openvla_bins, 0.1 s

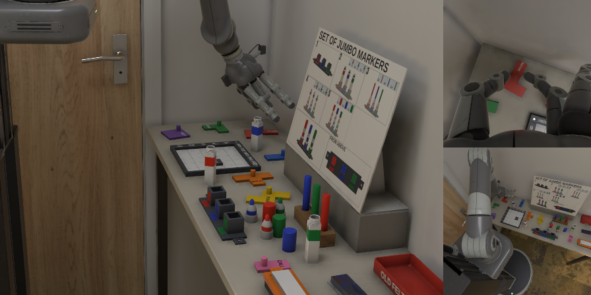R 116 -127 2072, 45 73 52, 52 27 -81, 28, tips 0 -27 176, 30 122 159, 0 24 178, -30 122 159. Base. Camera 691, 3 -94 -35

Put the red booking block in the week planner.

127 134 131 128 128 128 46 128 128 128 128 128 128 128 128 128 128 128 128 128 128 128
